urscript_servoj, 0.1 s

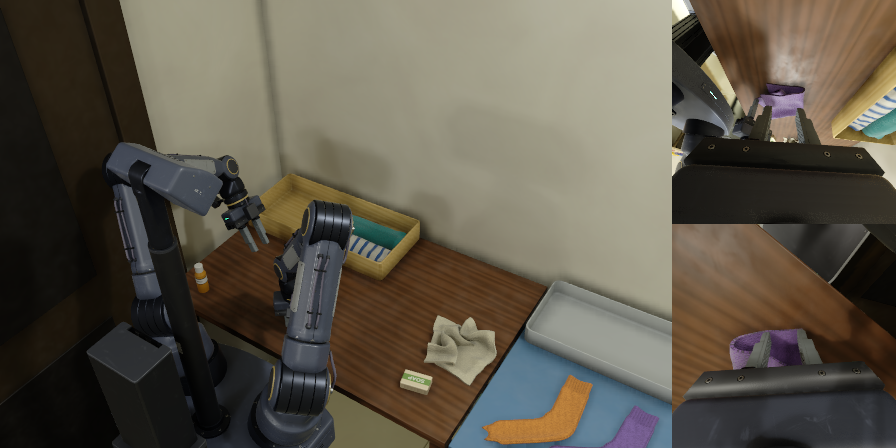R joints -35 47 5 114 -33 37 30, 335 28 18, 0 0 -100, -62 79 0, 38. L joints 17 21 7 99 7 68 -104, 426 221 158, -8 -50 -86, 100 -5 -7, 34. Torso joints 493. Base. Camera -607 -828 1376, 62 47 -63, 57 -82 -5
servoj([-0.6114, 0.8166, 0.0858, 1.9829, -0.5716, 0.6516, 0.5254]) # right
rq_move(167) # right
servoj([0.2970, 0.3599, 0.1207, 1.7213, 0.1261, 1.1795, -1.8189]) # left
rq_move(176) # left
set_torso([0.493])
set_base([0.000, 0.000, 0.0000])

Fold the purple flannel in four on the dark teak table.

servoj([-0.6107, 0.8228, 0.0831, 1.9835, -0.5738, 0.6448, 0.5266]) # right
set_base([0.000, 0.000, 0.0001])
